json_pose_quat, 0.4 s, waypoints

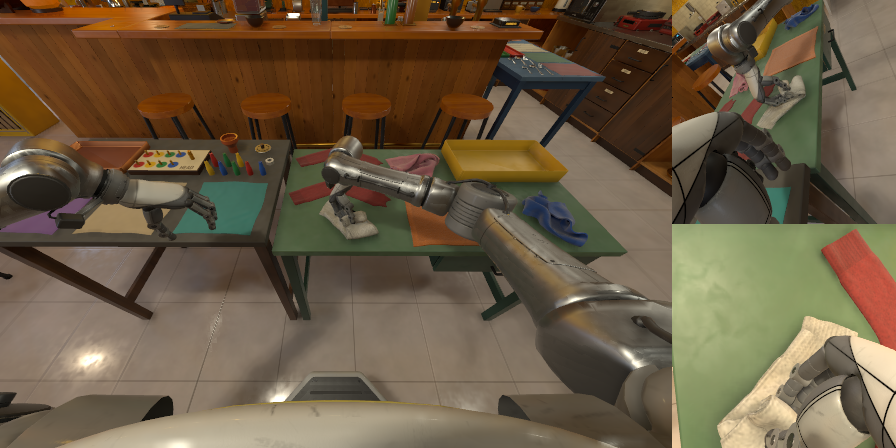R 628 -46 842, -44 -44 -79, 56 55 -62, 10, tips 17 38 134, 24 65 134, 7 64 135, -11 63 131. L 461 343 1000, 0 0 -100, -50 87 0, 69, tips 12 -8 134, 25 -94 135, 7 -93 135, -11 -94 131. Base. Head 0 50. Camera 132 2 1414, 64 0 -77, 0 -100 0
{"right": {"position": [0.628, -0.046, 0.842], "rotation": [0.124, -0.367, -0.871, 0.302], "gripper": 0.010, "thumb": [0.017, 0.038, 0.134], "index": [0.024, 0.065, 0.134], "middle": [0.007, 0.064, 0.135], "ring": [-0.011, 0.063, 0.131]}, "left": {"position": [0.461, 0.343, 1.000], "rotation": [0.002, -0.256, 0.967, 0.000], "gripper": 0.069, "thumb": [0.012, -0.008, 0.134], "index": [0.025, -0.094, 0.135], "middle": [0.007, -0.093, 0.135], "ring": [-0.011, -0.094, 0.131]}, "base": [0.000, 0.000, 0.000], "head": [-0.002, 0.871]}

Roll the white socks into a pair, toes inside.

{"right": {"position": [0.630, -0.044, 0.841], "rotation": [0.096, -0.376, -0.892, 0.231], "gripper": 0.016, "thumb": [0.015, 0.034, 0.134], "index": [0.024, 0.068, 0.135], "middle": [0.006, 0.067, 0.135], "ring": [-0.011, 0.066, 0.131]}, "left": {"thumb": [0.011, -0.008, 0.134], "ring": [-0.011, -0.095, 0.131]}}
